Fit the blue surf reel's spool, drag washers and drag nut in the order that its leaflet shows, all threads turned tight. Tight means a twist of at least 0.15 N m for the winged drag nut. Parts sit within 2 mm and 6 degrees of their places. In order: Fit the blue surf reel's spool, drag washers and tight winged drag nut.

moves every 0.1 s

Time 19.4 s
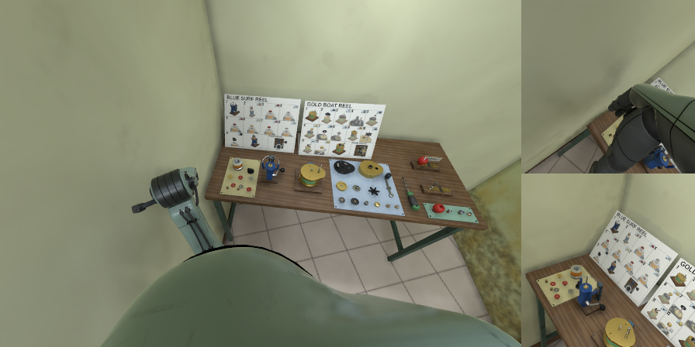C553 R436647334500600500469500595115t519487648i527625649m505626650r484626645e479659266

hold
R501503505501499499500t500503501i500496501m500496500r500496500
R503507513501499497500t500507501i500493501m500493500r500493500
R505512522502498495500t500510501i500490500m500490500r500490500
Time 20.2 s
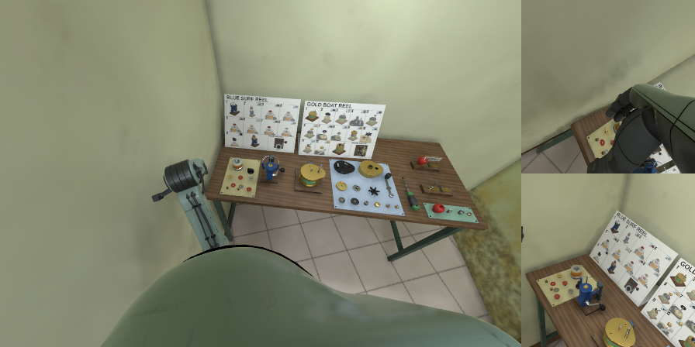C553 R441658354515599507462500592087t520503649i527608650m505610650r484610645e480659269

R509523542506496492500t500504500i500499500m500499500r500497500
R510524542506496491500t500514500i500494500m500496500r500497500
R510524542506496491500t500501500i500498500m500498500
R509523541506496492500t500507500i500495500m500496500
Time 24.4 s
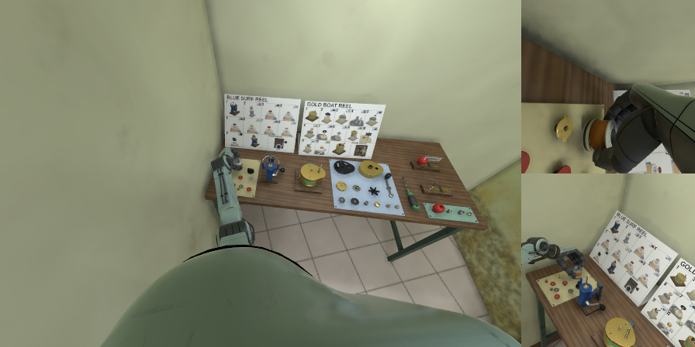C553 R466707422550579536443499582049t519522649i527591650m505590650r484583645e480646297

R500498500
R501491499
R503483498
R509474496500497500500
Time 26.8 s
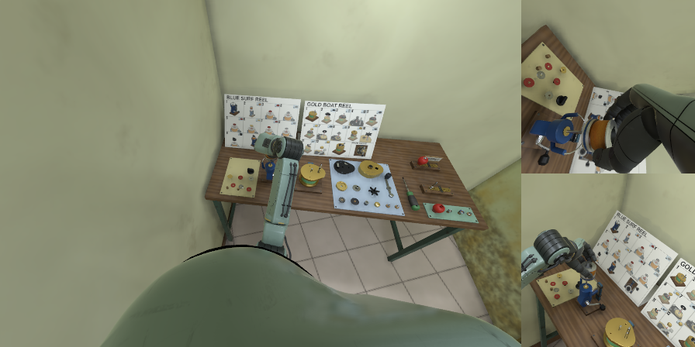C553 R510660399530579554413500549049t519522649i528591650m505590650r484583645e505654284

R500511500
R500514500
R500518499
R501518500
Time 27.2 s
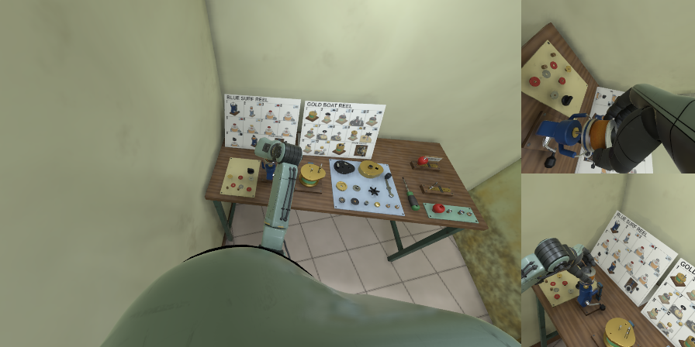C553 R510667399530579554413499549049t519522649i528591650m505590650r484583645e504655282

R500519500
R500517499
R500514500
R501510500t503528493i499481496m501490497
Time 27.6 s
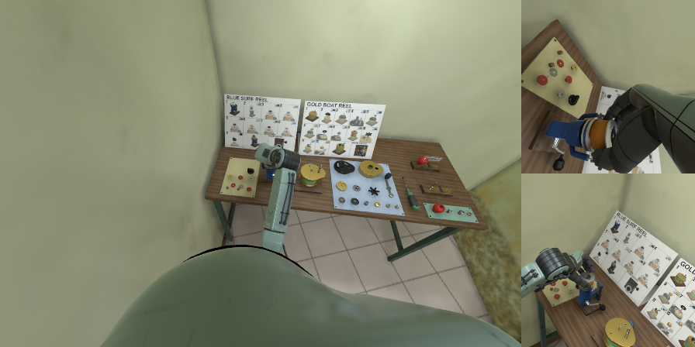C553 R510674399530579554413500549049t519522649i528591650m505590650r484583645e504656279

R500507500
hold
R500501499
hold
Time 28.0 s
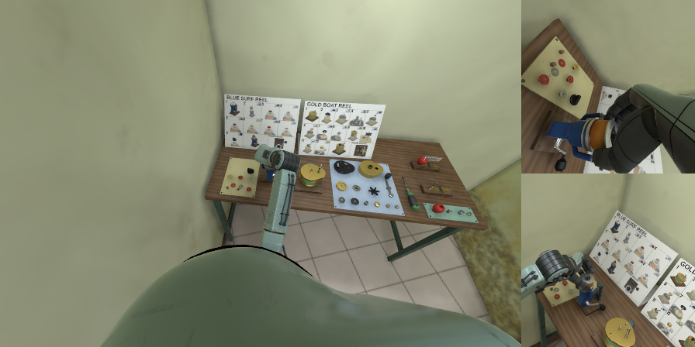C553 R510675399530579554413499550049t520522648i527591650m505590650r484583645e503657278

hold
R500501500500499500500t501522496i499485498m500492498
R501500500t500508499i500495499m500497499
R501500500500500500500t501500500i500501500m500501500
R500499500t500499500r500501500
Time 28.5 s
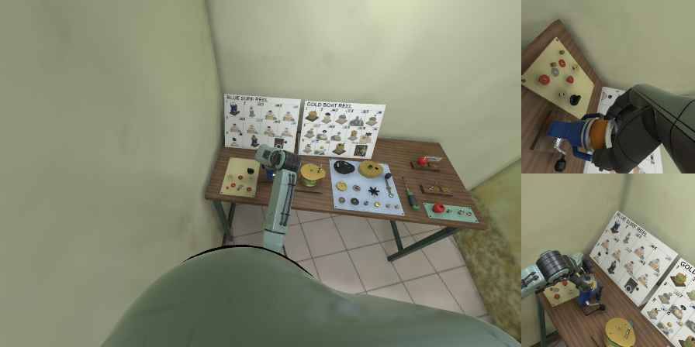C553 R510675399530579554413499549051t520521649i527592650m505591650r484583645e504657278

R500497500t500499500r500502500
R500494500i500501500m500501500
R500486500t500498500i500503500m500503500r500504500
R500479500t500493500i500507500m500507500r500509500
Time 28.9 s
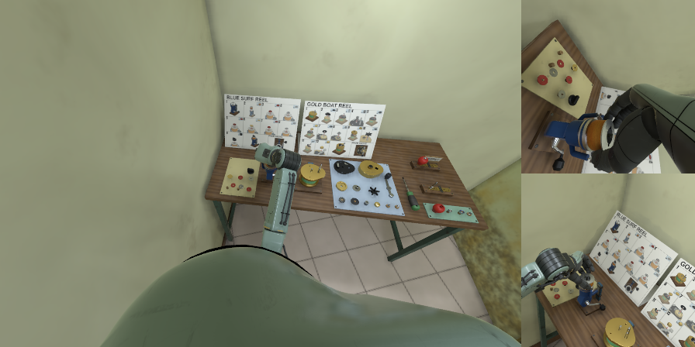C553 R510672399530579554413499549055t520519649i528594650m505592650r484585645e504656279

R500477500t500491500i500509500m500509500r500513500
R500478500t500490500i500510500m500510500r500515500
R500487500t500492500i500507500m500508500r500514500
hold
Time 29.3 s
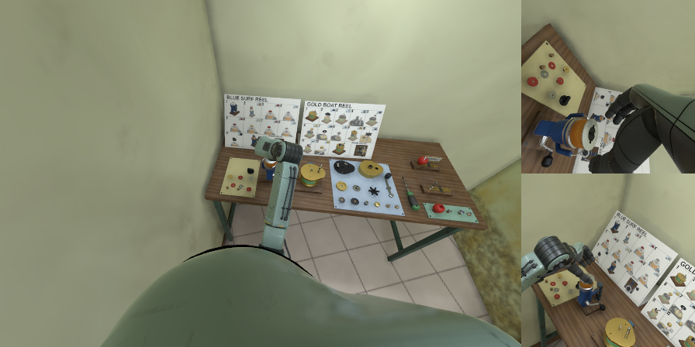C553 R510663399530579554413499549077t520508649i528605650m505604650r484602646e505655282

Rt500498500
Rr500501500
R500499500
Rt500498500i499503500m500494498r500498500
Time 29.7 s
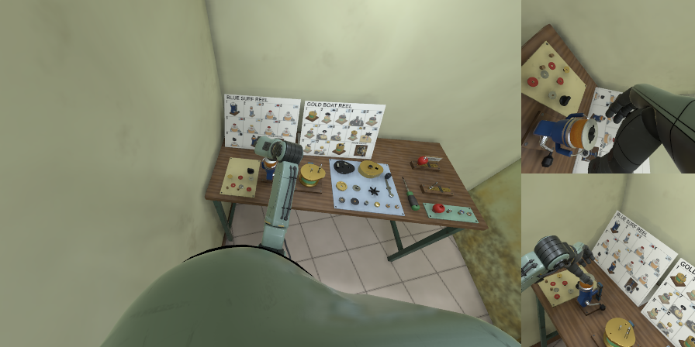C553 R510663399530579554413499549080t520506649i528606650m505605650r484607646e505655282

Rt500492501i497509501m501474488r500481496
Rt500486500i494515499m501456467r501452475
Rt500485499i493514498m502457453r502446447
Rt500489498i495509498m504475455r502466443
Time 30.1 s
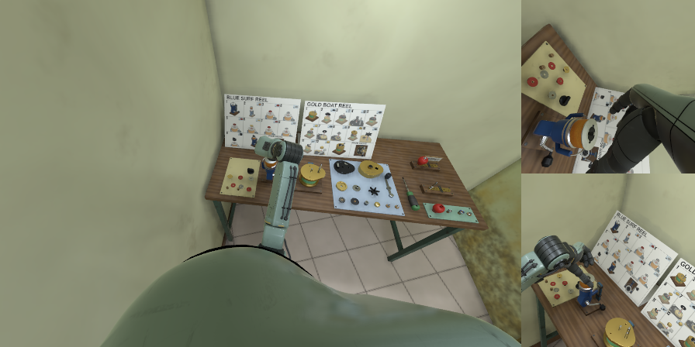C553 R510663399530579554413499549080t519491648i521623649m508557609r485552606e505655282

Rm502491474r501489461
Rm500497492r501501486
Rm500499496r501500495
Rm500500497
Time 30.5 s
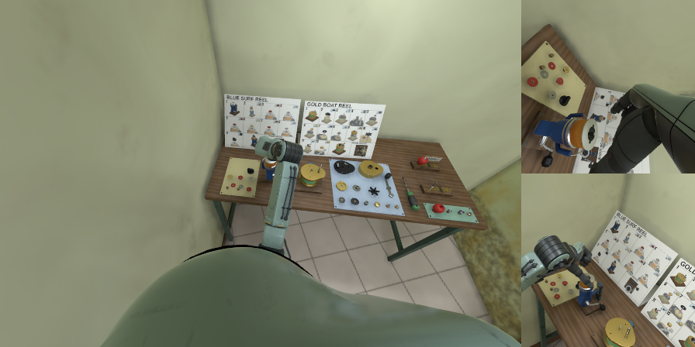C553 R510663399530579554413499549081t519487647i520623649m508552591r487549581e505655282

hold
hold
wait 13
R498491499t500507501i500497501
R495483497499501501500t500510501i500494501
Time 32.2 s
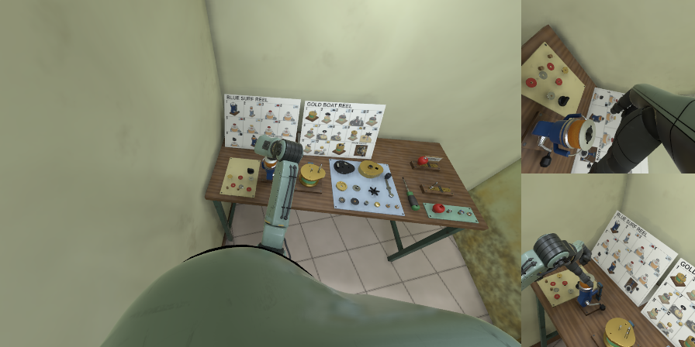C553 R510661399530579554413499549077t520491648i520622650m508552590r487549580e505655283

R491486496496504504500t500512501i500491501
R489495495493507507500t500511500i500490500
R488505495491509509500t500511500i500490500
R487513494491511510500t500510500i500490500
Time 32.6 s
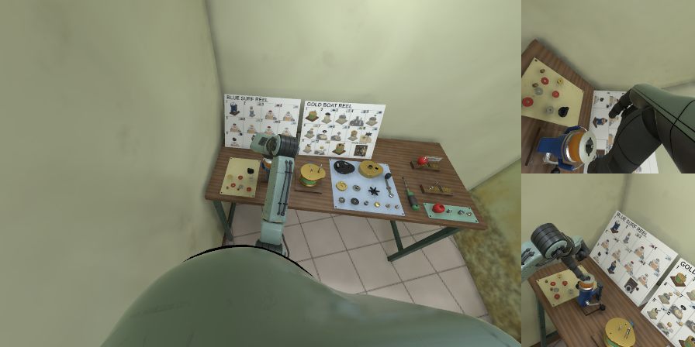C553 R505660396526587542420495559056t520505649i520608650m508552590r487549580e504653285

R486522493491511510500t500510495i500490496
R483530492490510510500t501511488i500490491
R482538491491510510500t501510484i501490486
R481543490492510509500i502491484
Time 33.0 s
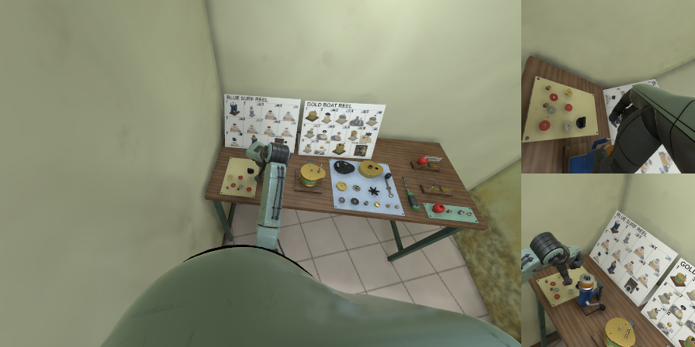C553 R497675391517595525431494573034t521520635i521593638m508552590r487549580e501655282

R481543489492509509500t501506491i502491489
R482542490492509509500t502508495i502491495
R484539491492509509500i500497499
R486535493492509509500t500507499i500496500
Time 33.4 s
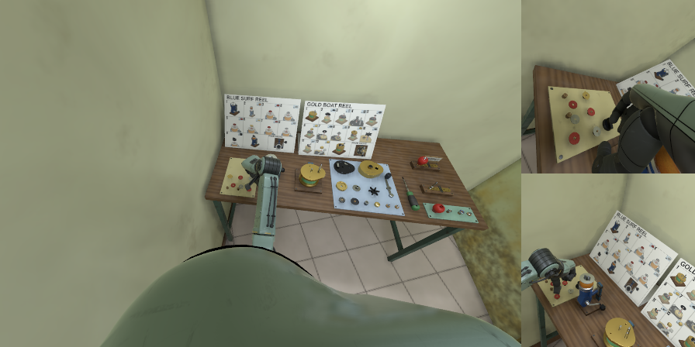C553 R489694387506599510443495582022t523527629i522585631m508552590r487549580e499658276

R489530494493508508500t499497502
R491523495494507507500t500502499i502491498m500500497r500500498
R495512497497504504500t500500499i500498500m499500500r500499500
Ri500499500m500500501
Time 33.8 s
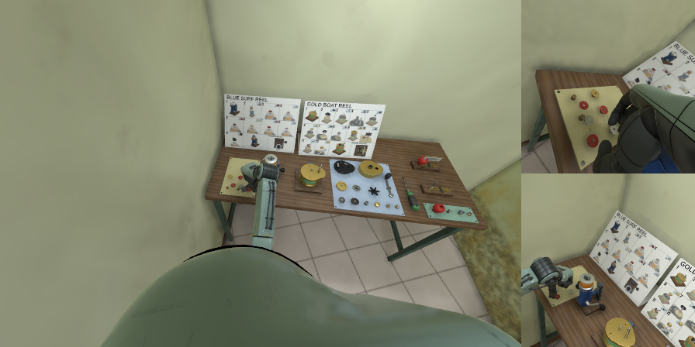C553 R485702385499600502451497587017t522529629i524579630m508552588r487549579e498658275

Rt500506498i500496498m500500499r500500499
Rt500501500i500501500m500500501r500501500
R500500500i500501500
Rt500499501r500500501
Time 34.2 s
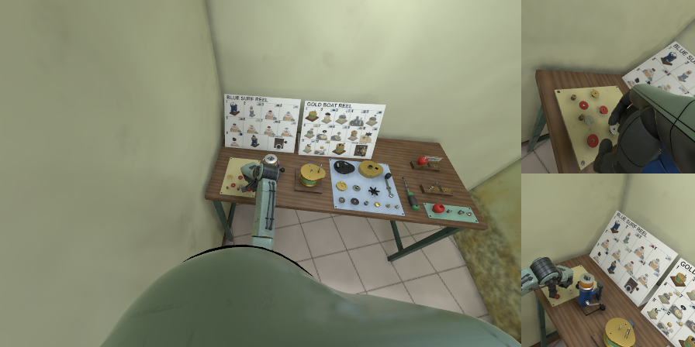C553 R485702385499600503451497587016t522531628i523580630m508552590r487548580e498658274

hold
hold
Ri500501501
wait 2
R500512500
R499525501
R499527501
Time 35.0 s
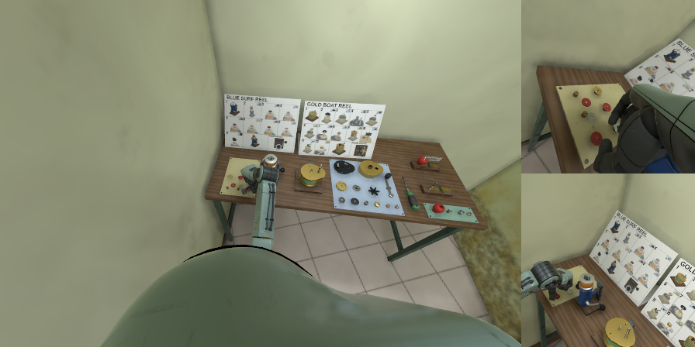C553 R485708385499600502451497587016t522531628i523581631m508552590r487548580e498658274

R500521500
R500515500
R500509500
R500504500
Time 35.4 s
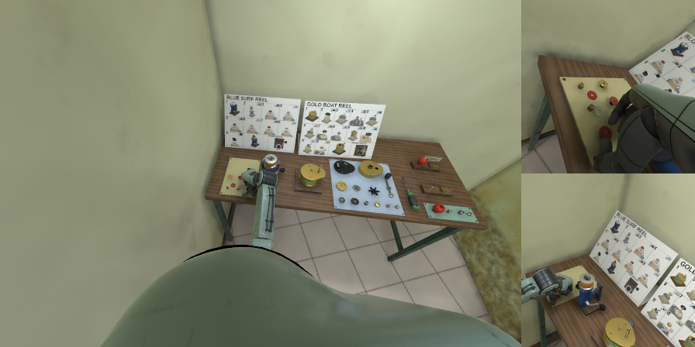C553 R485715385499600502451497587016t522531628i523581631m508552590r487548580e498658274

hold
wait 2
Rt500503500i500496500
Rt500505500i500495500
Ri500495500
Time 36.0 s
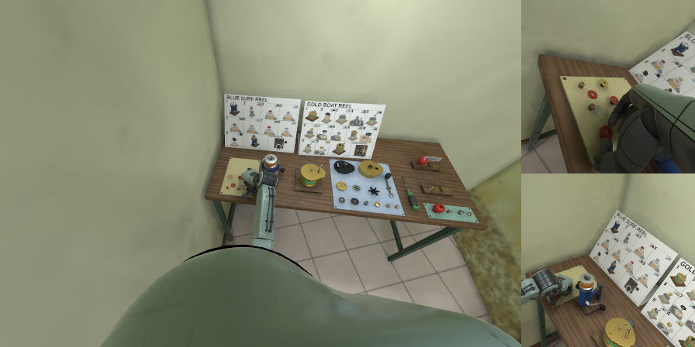C553 R485715385499600503451497587012t522533629i523578631m508552590r487548580e498658274

Ri501495500
Rt500502500i501495500
Ri501495500
Rt500499499i500498498m500500499
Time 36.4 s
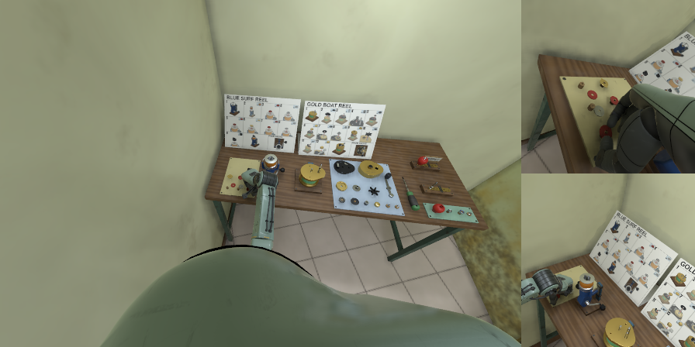C553 R485715385499600503451497587008t522536629i524574631m508552590r487548580e498658274

Rt501501499i500498498m500500496r500500497
Rr500500496
Rt501505499i501496499m500500496
Rt500504499m500500496r500500497
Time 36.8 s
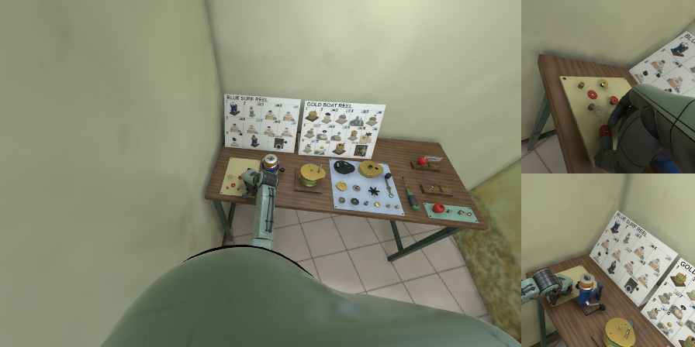C553 R485715385499600503451497587008t523536628i524574630m508552586r487549576e498658274

Rt500503499i500496499r500500497
Rm501500496r500500497
R500497500m501500496r500501497
R500491500
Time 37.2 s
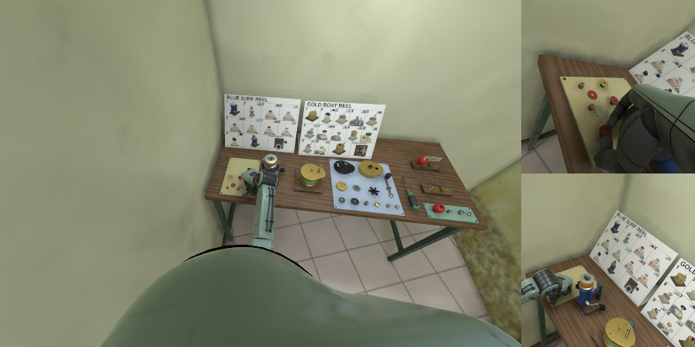C553 R485714385499600503451497587007t523536629i524573631m508552581r487549572e498658274

R501482501
R503473501i501496498m500501498r499501498
R505466503
R506460504m500501497r500501497
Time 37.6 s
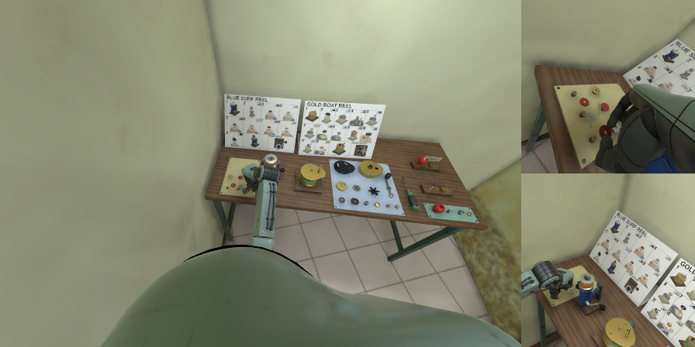C553 R486703386499600503451497587008t523536629i524573631m509553578r486550570e498658275

R508455505
R509453505
R511453506
R513454508r500501499
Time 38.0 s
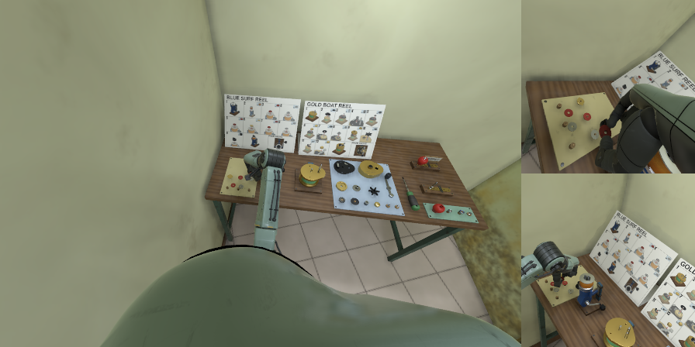C553 R490683388499600503451497587008t523536629i524573631m509554576r487551568e500655282

R519457511
R526464515
R531476518
R534489520
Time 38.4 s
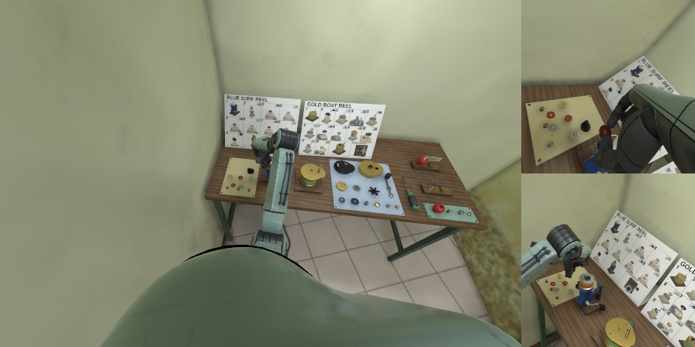C553 R501667394499600503451497587008t523536629i524573631m509554576r487552567e506649293

R531501517
R522507513
R513508508
R505504503
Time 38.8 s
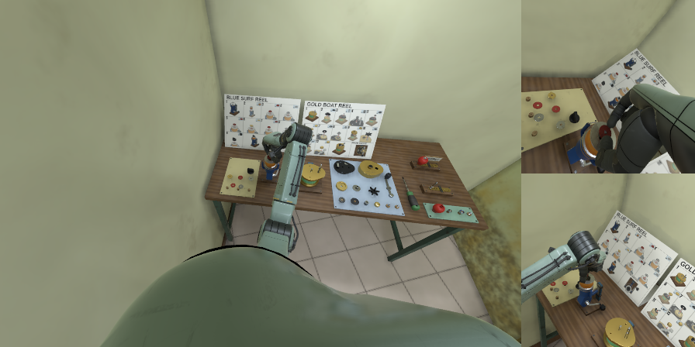C553 R510669400498600502451497587008t523536629i524573631m509554576r487552567e510645298

hold
hold
hold
R501503502
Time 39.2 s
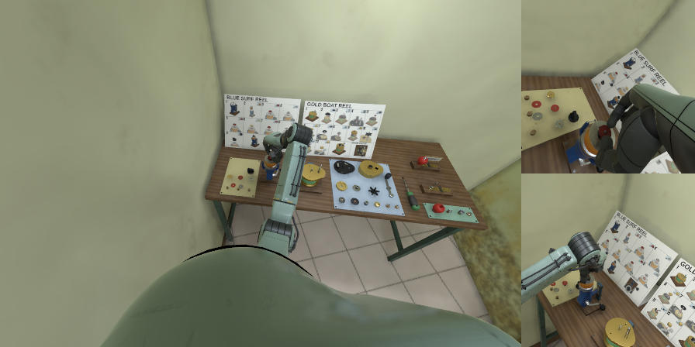C553 R511669400499600503451497587008t523536629i524573631m509554576r487552567e511645298

R502506504
R502505504
R501503503
R500503501
